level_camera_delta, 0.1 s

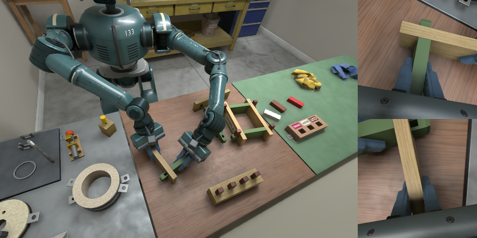R -43 603 298, 27 91 -33, -78 0 -63, 17. L 49 597 260, -50 77 -40, -63 0 78, 17. Base. Camera 634, 6 78 63, 100 -8 0

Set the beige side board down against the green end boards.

R500500500501500500483 L499499500500500500483
